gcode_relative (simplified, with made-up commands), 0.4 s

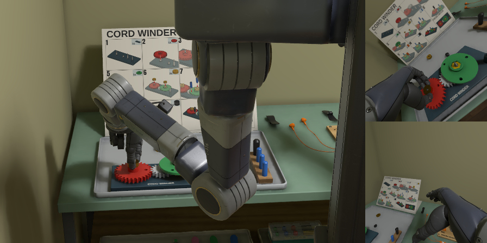R 567 -12 1089, 16 68 -72, 92 15 35, 96, tips 15 -12 123, 21 106 124, 4 106 125, -13 107 122, -28 104 102. L 442 457 856, 0 0 -100, -100 -9 0, 19, tips 16 -31 123, 23 -65 125, 5 -65 124, -10 -40 62, -21 -39 56. Base. Camera -781 150 1499, 91 14 -40, 15 -99 -1

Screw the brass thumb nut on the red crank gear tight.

T2 G91 G1 X0.1 Y0.6 Z-0.1 A-0.1 B0.0 C-9.3 S3.6
T2 M100 (thumb) -0.1 -1.3 0.4
T2 M100 (index) 0.2 1.2 -0.3
T2 M100 (middle) 0.2 1.4 -0.1
T2 M100 (ring) 0.1 0.2 -1.5
T2 M100 (little) -0.2 -0.8 -2.7
